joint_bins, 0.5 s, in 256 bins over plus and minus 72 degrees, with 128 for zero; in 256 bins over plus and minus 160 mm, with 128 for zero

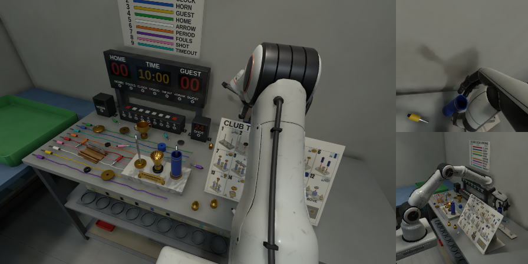R joints -7 46 73 -54 48 61, 832 11 104, 0 0 -100, 77 -64 0, 55, tips 21 28 177, 34 104 178, 9 104 178, -14 57 94, -30 55 85. Torso joints 574. Base. Camera 21 93 634, 77 16 -62, 27 -96 8

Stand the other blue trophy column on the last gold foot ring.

128 128 128 128 128 128 82 128 134 128 128 123 128 128 123 128 128 128 128 128 128 128 128 128 128 128
